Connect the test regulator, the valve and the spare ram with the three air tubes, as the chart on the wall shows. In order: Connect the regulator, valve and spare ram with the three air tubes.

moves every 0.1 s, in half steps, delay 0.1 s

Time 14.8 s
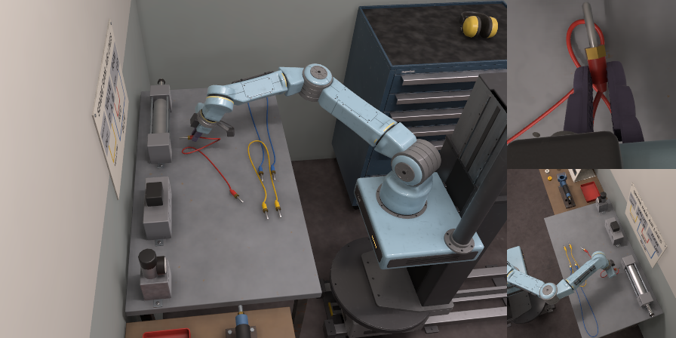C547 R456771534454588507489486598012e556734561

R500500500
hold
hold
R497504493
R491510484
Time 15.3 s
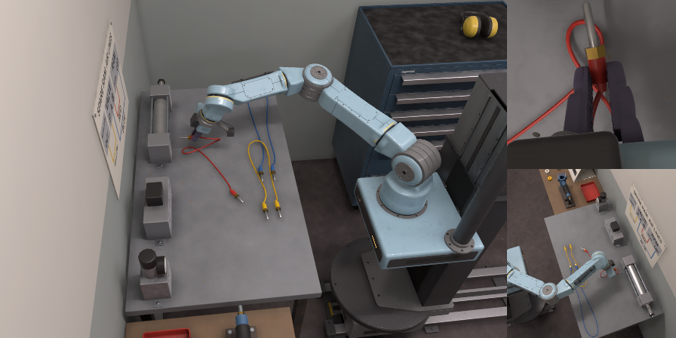C547 R456772533454588507489486598012e556734561

R486514478500502500500
R484516474
R486512478
R486508487
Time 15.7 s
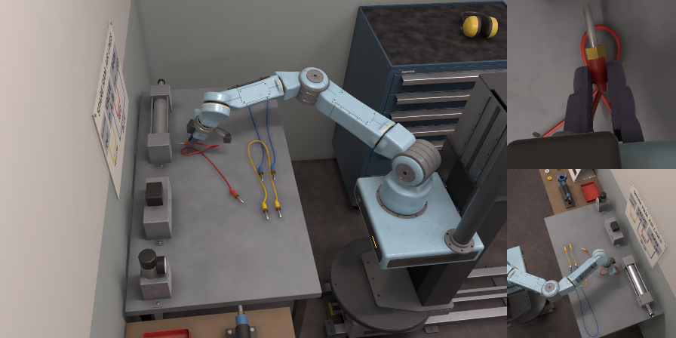C547 R453775528454588508490486599012e552735557

R486504493
R488502497
R488500498e492510492
R488500498
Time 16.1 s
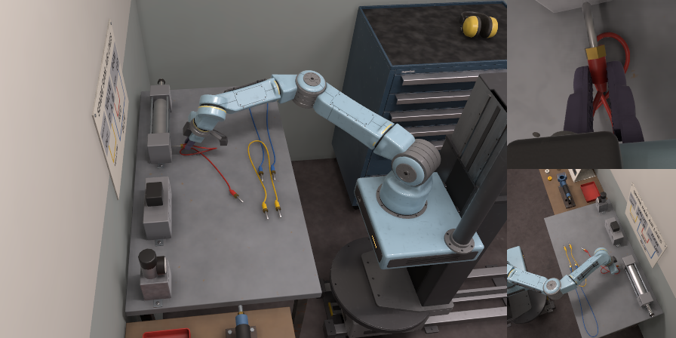C547 R451775527454588508490486599012e550736555

R487500499
R487500499501500502500
R489500500
R494500501
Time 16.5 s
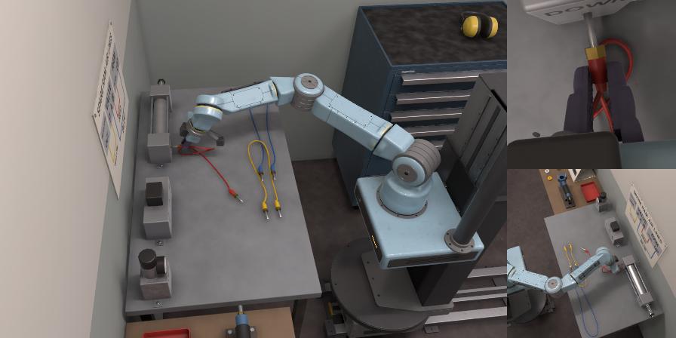C547 R448775527453588507490486599012e548737553

R498500501500502500500
hold
hold
R494500501
R485500500
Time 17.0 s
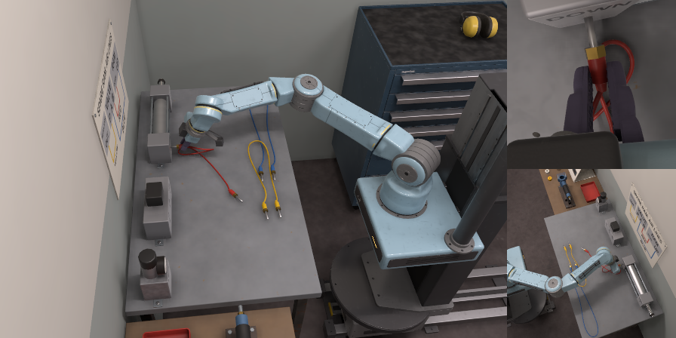C547 R448775527453588508490486599012e548737552

R476500500
R471500499
R471500499
R467502499
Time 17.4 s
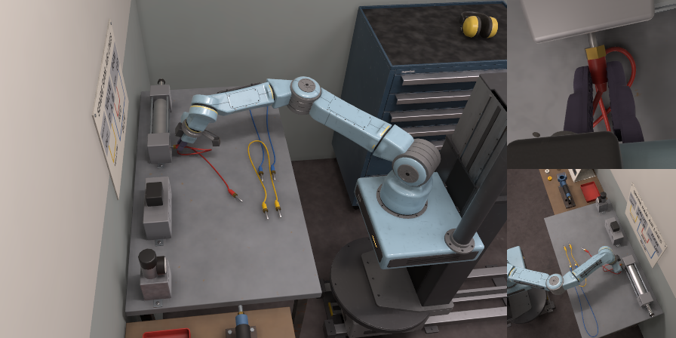C547 R445775526454589507490487599012e545737548

R476502500
hold
hold
R493500503
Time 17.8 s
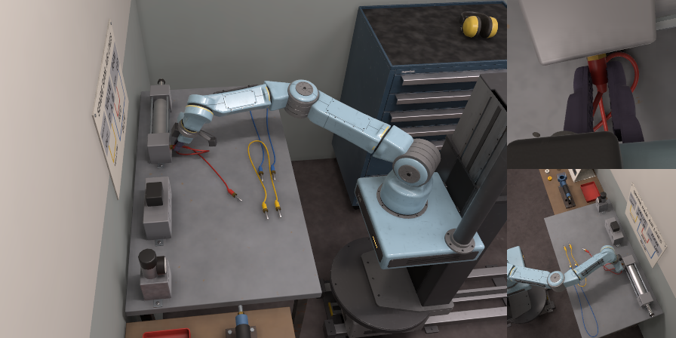C547 R442775526455589508491487599012e543738545

R502502504
R503500503
hold
hold
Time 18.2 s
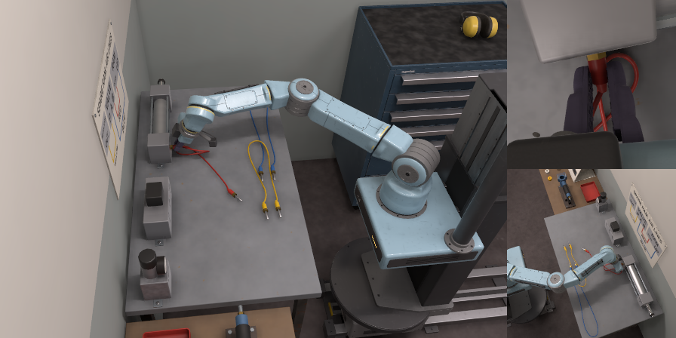C547 R442775526453588508490486599012e544738547

R501500502500500500510
R499500503500500500509
hold
hold
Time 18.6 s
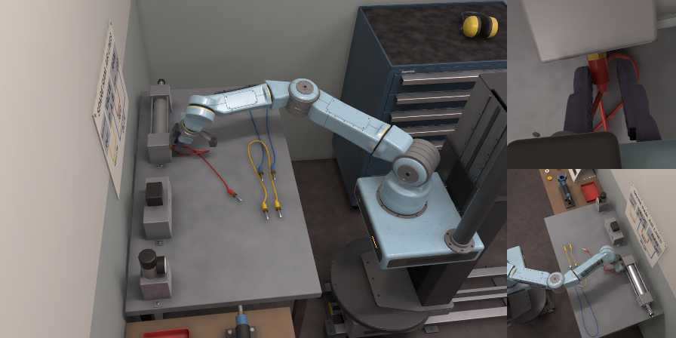C547 R442775526453588507490486599021e544738547

hold
hold
hold
hold
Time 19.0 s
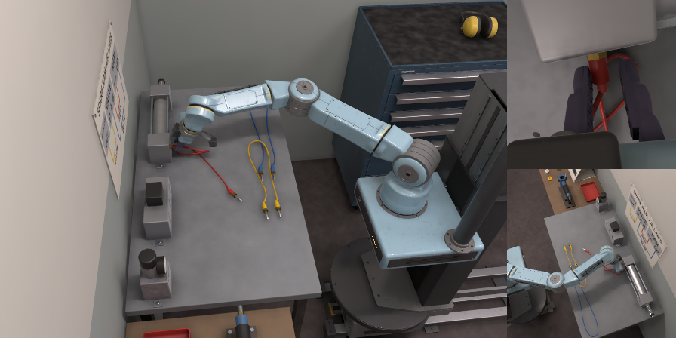C547 R442775526453588507490487599021e544738547

R512480497e508494509
R523464492500498500500
R524462490500486500500
R518476486499474498500
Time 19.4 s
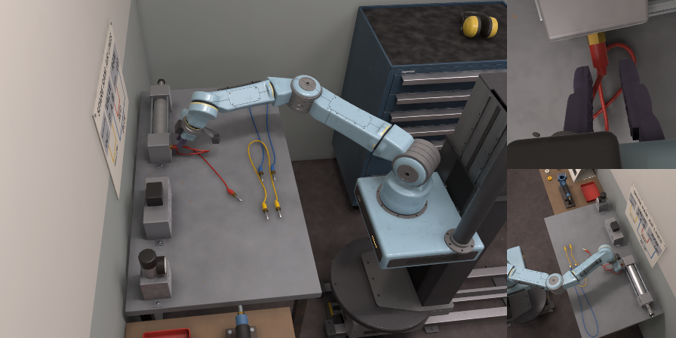C547 R446770525453588507488486598021e546736549

R516486487498466496500
R517488484498464496500
R517492484497464499500
R520494485497464499500
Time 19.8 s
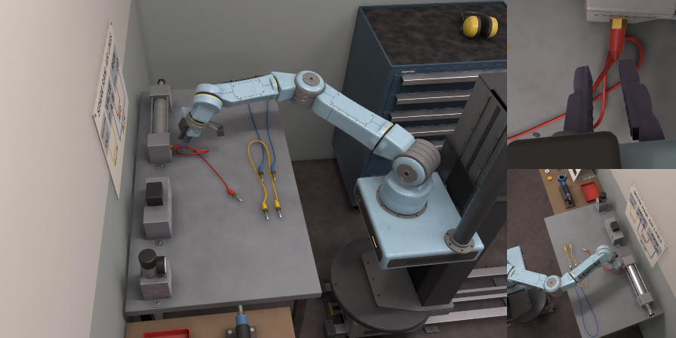C547 R449767522455589494464488592021e548734552

R519498483498462496500e507512512
R519500483498464496500
R519502483497464497500
R520500485497464499500
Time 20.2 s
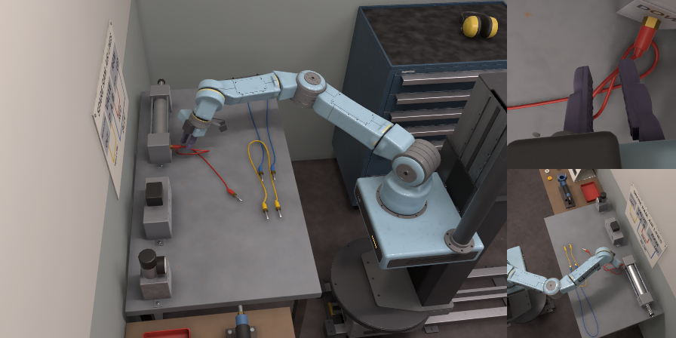C547 R453767518460590481439490579021e550735555

R519502483499464498500
R519504483498464496500
R519504483498464496500
R519504483499464498500e497510499
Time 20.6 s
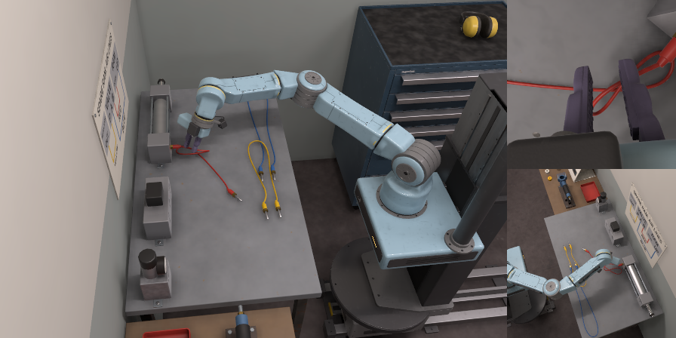C547 R458767515468590470420492559021e551736556

R521502482499464498500e495510498
R521504484498462496500
R520504485497464497500
R520504485497464497500
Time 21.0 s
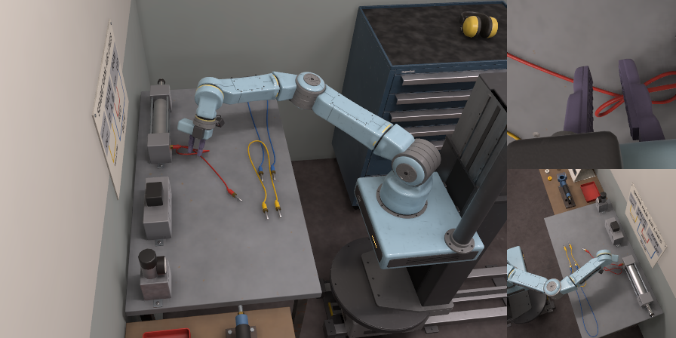C547 R462768511480590462407494535021e550737555

R520502487498464496500
R520502485499464498500
R521502484499464498500
R520502485499464498500
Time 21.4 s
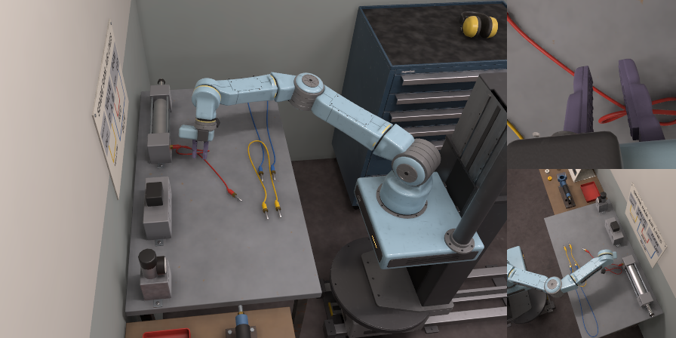C547 R467769507494590457400496505021e548736552

R520502487498464496500e488502483
R520504487498464496500
R520504487499464498500
R521502484499462498500
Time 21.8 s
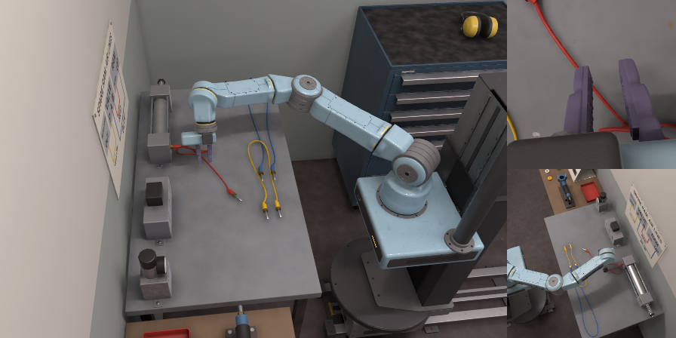C547 R471769505506590456402498481021e546736550

R520502487498464496500
R520504487498464496500
R521504489499464498500
R519502489499464498500
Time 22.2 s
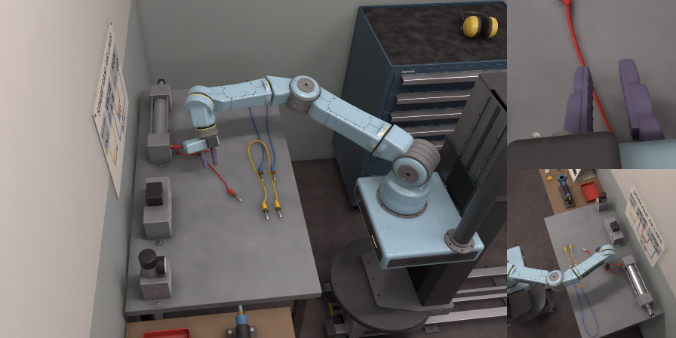C547 R476770502521589460413499451021e544733544

R519502488498464496500e490496476
R519502488498466496500
R512502493499478498500
hold
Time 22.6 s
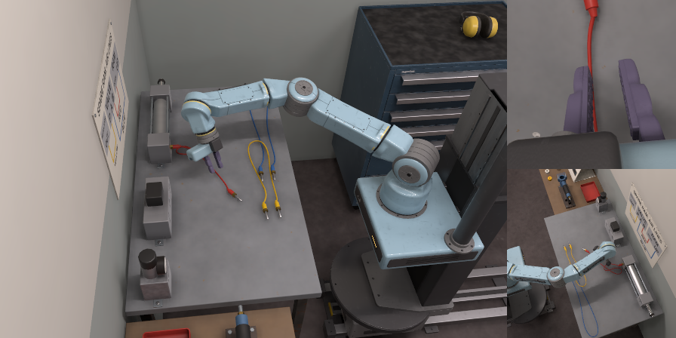C547 R480770499531588465425500433021e542732541

R501500502
hold
R504502498
R515514485
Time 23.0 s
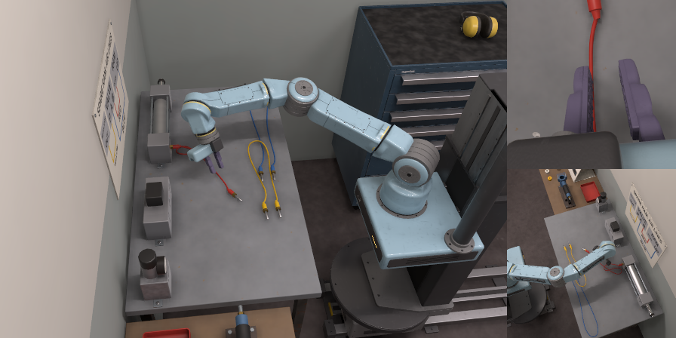C547 R480770499532588465426500433021e542732541

R529528470500498500500
R535536461
R535540461e507534527
R530540468
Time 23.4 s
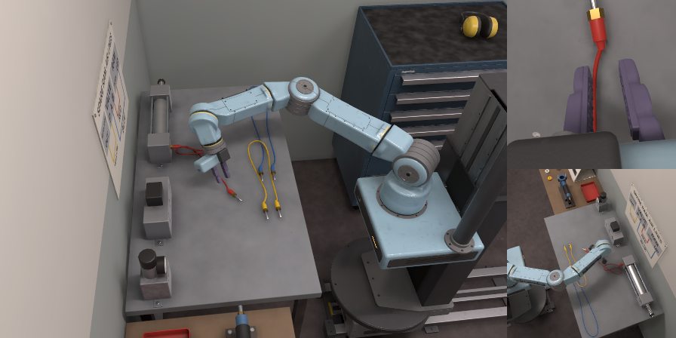C547 R486777493532588466427500432021e544735545

R519538479
R512528488
R507518495
R503508497
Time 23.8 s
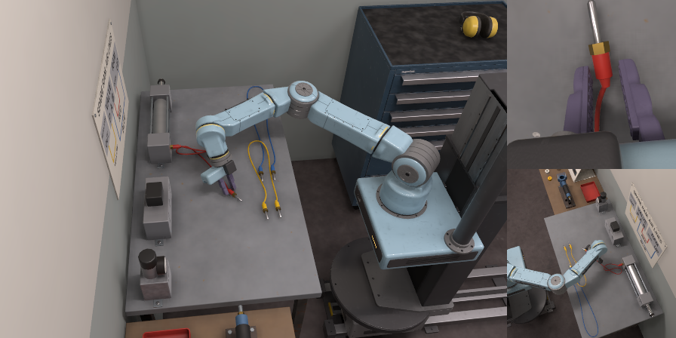C547 R490784489532588466427500432021e544741548

R501506497
hold
hold
R500500500500500500479
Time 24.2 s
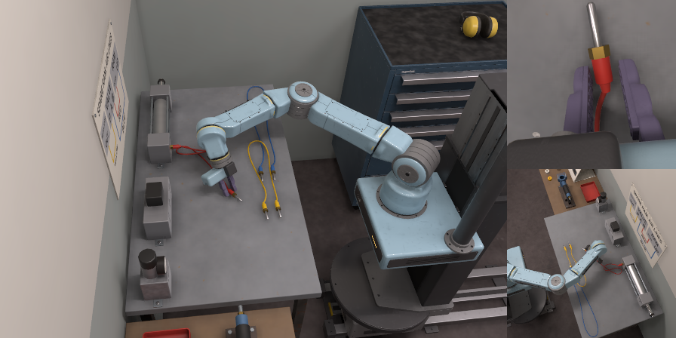C547 R490785488532588466427500432021e544742548

hold
hold
hold
hold
